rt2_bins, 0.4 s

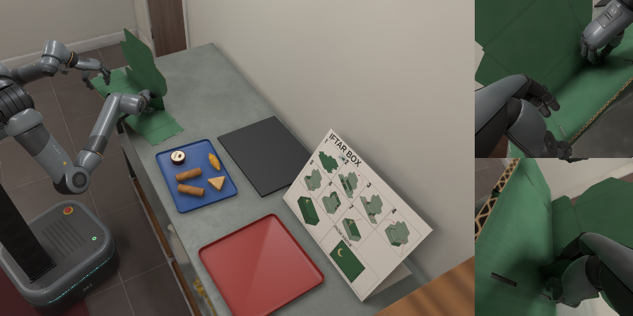R 562 -177 19, 51 -5 -86, 45 87 21, 0, tips 19 44 119, 25 59 124, 6 58 123, -13 57 121. L 462 32 95, 10 -5 -99, -94 33 -11, 49, tips 17 -11 123, 26 -76 125, 6 -76 125, -15 -76 121. Base. Camera -158 -1345 1128, 50 47 -73, 69 -73 0

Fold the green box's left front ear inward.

0 128 128 128 128 128 128 255 128 128 128 128 128 128 128 128 128 128 128 128 136 175 100 124 111 104 138 128 125 129 128 128 128 128 128 128 128 128 128 128 128 128
